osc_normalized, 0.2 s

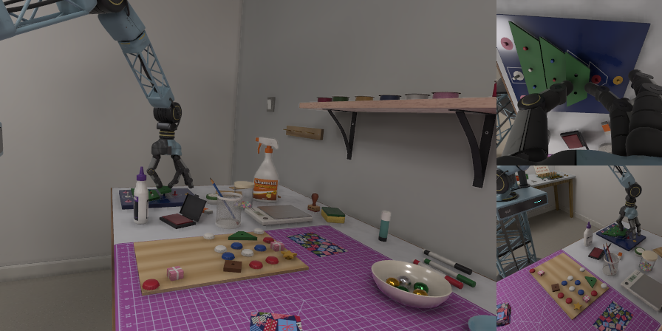R 635 521 68, 0 -1 -100, 100 -7 0, 20, tips 0 -23 176, 30 95 176, 0 20 179, -30 95 176. Camera 329 -695 344, 48 86 -15, 88 -48 7

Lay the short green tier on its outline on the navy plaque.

[-0.004, -0.003, -0.030, 0.000, 0.000, 0.000, 0.93, 0.000, 0.000, 0.000, 0.000, 0.000, 0.000, 0.000, 0.000, 0.000, 0.000, 0.000, 0.000]
